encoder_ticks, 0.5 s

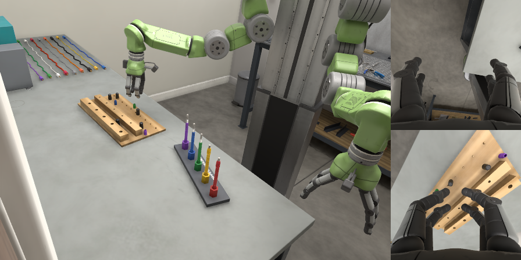R joints 47 -27 77 51 138 121 57, 353 -488 127, 4 -4 -100, 83 56 1, 22, tips 19 -19 147, 18 19 147, -18 19 147, -18 -19 146. L joints 26 -16 70 56 123 145 -173, 451 375 178, 0 0 -100, 0 -100 0, 126, tips 18 74 147, 18 -74 147, -18 -74 147, -18 74 147. Torso joints 847. Base. Camera 1054 394 670, -67 -51 -54, -65 76 8
2581,1741,2927,2629,3623,3426,2702,22,19,-19,147,18,19,147,-18,19,147,-18,-19,146,2341,1871,2847,2690,3443,3692,78,126,18,74,147,18,-74,147,-18,-74,147,-18,74,147,847,0,0,2048

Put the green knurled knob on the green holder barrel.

2699,1716,2791,2737,3805,3113,2654,22,19,-19,147,18,19,147,-18,19,146,-18,-19,147,2340,1873,2846,2689,3443,3691,79,126,18,74,147,18,-74,147,-18,-74,147,-18,74,147,848,0,0,2048
